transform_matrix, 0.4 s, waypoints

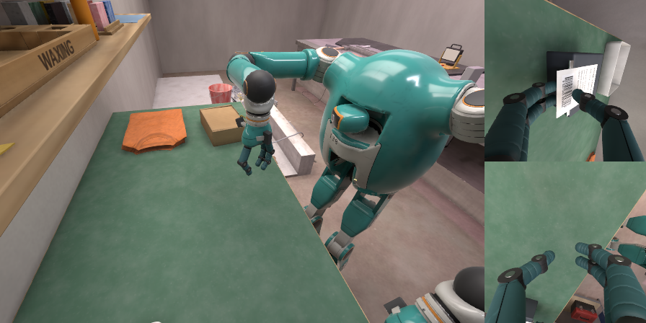R 477 -62 174, 0 1 -100, -99 -15 0, 30, tips 0 -24 146, 12 23 147, -12 23 146. L 572 361 82, 67 -23 -71, 66 -24 71, 20, tips 0 19 146, 12 -18 147, -12 -18 147. Base. Camera 784 334 585, -43 -66 -62, -84 54 1
right matrix: 0.148 -0.989 -0.004 0.477 -0.989 -0.148 0.006 -0.062 -0.007 0.003 -1.000 0.174; gripper: 0.030; thumb: 0.000 -0.024 0.146; index: 0.012 0.023 0.147; middle: -0.012 0.023 0.146
left matrix: 0.331 0.664 0.671 0.572 0.944 -0.238 -0.229 0.361 0.008 0.709 -0.705 0.082; gripper: 0.020; thumb: 0.000 0.019 0.146; index: 0.012 -0.018 0.147; middle: -0.012 -0.018 0.147
base: 0.000 0.000 0.000

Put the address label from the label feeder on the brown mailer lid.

right middle: -0.012 0.023 0.147
left matrix: 0.331 0.664 0.671 0.572 0.944 -0.239 -0.229 0.361 0.008 0.709 -0.705 0.082; gripper: 0.000; thumb: 0.000 0.009 0.146; index: 0.012 -0.008 0.147; middle: -0.012 -0.009 0.147
base: 0.000 0.000 -0.001
